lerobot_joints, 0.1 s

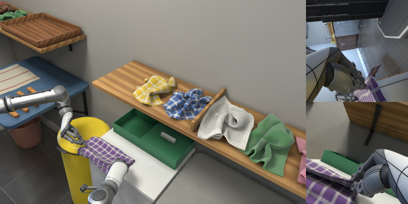R joints 13 31 -52 92 -64 -24 112, 598 -60 772, 56 40 -73, 74 15 65, 0, tips 18 45 135, 28 53 136, 8 51 135, -11 47 60. L joints 27 40 -26 84 111 -87 -154, 563 184 772, 34 -77 -54, 92 40 0, 0, tips 18 -45 135, 26 -56 136, 7 -51 135, -11 -46 60. Torso joints 725. Base. Camera 162 -571 1637, 62 51 -60, 67 -74 7
{"right_j1.pos": 13.2, "right_j2.pos": 31.4, "right_j3.pos": -51.6, "right_j4.pos": 92.4, "right_j5.pos": -63.8, "right_j6.pos": -24.3, "right_j7.pos": 111.7, "right_grip.pos": 0, "right_thumb_x.pos": 17.6, "right_thumb_y.pos": 45.4, "right_thumb_z.pos": 134.7, "right_index_x.pos": 27.6, "right_index_y.pos": 53.4, "right_index_z.pos": 135.5, "right_middle_x.pos": 7.8, "right_middle_y.pos": 50.5, "right_middle_z.pos": 134.7, "right_ring_x.pos": -10.7, "right_ring_y.pos": 47.1, "right_ring_z.pos": 60.0, "left_j1.pos": 27.0, "left_j2.pos": 40.3, "left_j3.pos": -26.4, "left_j4.pos": 83.8, "left_j5.pos": 111.4, "left_j6.pos": -86.5, "left_j7.pos": -154.3, "left_grip.pos": 0, "left_thumb_x.pos": 17.6, "left_thumb_y.pos": -45.3, "left_thumb_z.pos": 135.0, "left_index_x.pos": 25.5, "left_index_y.pos": -55.9, "left_index_z.pos": 136.0, "left_middle_x.pos": 7.0, "left_middle_y.pos": -51.0, "left_middle_z.pos": 135.1, "left_ring_x.pos": -10.9, "left_ring_y.pos": -46.3, "left_ring_z.pos": 60.1, "t1.pos": 724.5, "forward.pos": 0.0, "left.pos": 0.0, "turn_left.pos": 0.0}

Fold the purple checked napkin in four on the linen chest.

{"right_j1.pos": 14.0, "right_j2.pos": 31.8, "right_j3.pos": -52.4, "right_j4.pos": 92.8, "right_j5.pos": -61.3, "right_j6.pos": -25.0, "right_j7.pos": 110.3, "right_grip.pos": 0, "right_thumb_x.pos": 20.5, "right_thumb_y.pos": 67.8, "right_thumb_z.pos": 124.9, "right_index_x.pos": 22.2, "right_index_y.pos": 41.7, "right_index_z.pos": 130.2, "right_middle_x.pos": 5.3, "right_middle_y.pos": 40.2, "right_middle_z.pos": 129.7, "right_ring_x.pos": -10.7, "right_ring_y.pos": 47.2, "right_ring_z.pos": 60.0, "left_j1.pos": 27.2, "left_j2.pos": 40.3, "left_j3.pos": -26.3, "left_j4.pos": 83.6, "left_j5.pos": 111.5, "left_j6.pos": -86.4, "left_j7.pos": -154.0, "left_grip.pos": 0, "left_thumb_x.pos": 20.5, "left_thumb_y.pos": -69.1, "left_thumb_z.pos": 125.1, "left_index_x.pos": 22.4, "left_index_y.pos": -44.1, "left_index_z.pos": 131.3, "left_middle_x.pos": 5.3, "left_middle_y.pos": -40.9, "left_middle_z.pos": 129.8, "left_ring_x.pos": -10.9, "left_ring_y.pos": -46.2, "left_ring_z.pos": 60.4, "t1.pos": 724.6, "forward.pos": 0.1, "left.pos": 0.0, "turn_left.pos": 0.0}
